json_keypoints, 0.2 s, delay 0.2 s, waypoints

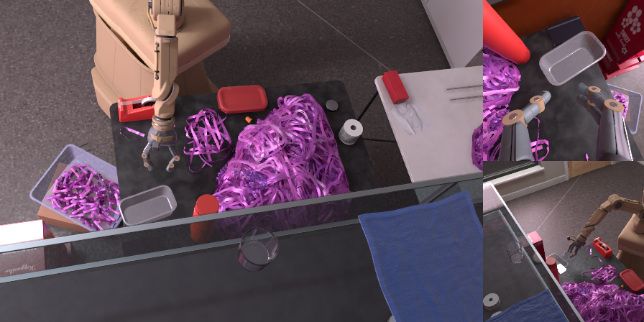R 435 -315 129, 42 -40 -81, -74 -68 -4, 36, tips 0 -25 122, 10 25 123, -10 25 123. Camera 914 -679 1445, -24 38 -89, 66 74 14
{"arm": {"points": [384.7, -267.1, 227.1, 455.4, -296.6, 130.6, 414.5, -334.1, 128.2], "thumb": [0.0, -25.4, 121.9], "index": [9.7, 24.6, 123.1], "middle": [-9.7, 24.6, 123.1]}}

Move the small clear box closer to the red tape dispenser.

{"arm": {"points": [412.4, -274.6, 203.0, 487.1, -291.7, 106.5, 458.6, -339.7, 109.1], "thumb": [0.0, -25.6, 122.2], "index": [9.7, 24.9, 122.8], "middle": [-9.7, 24.9, 122.8]}}
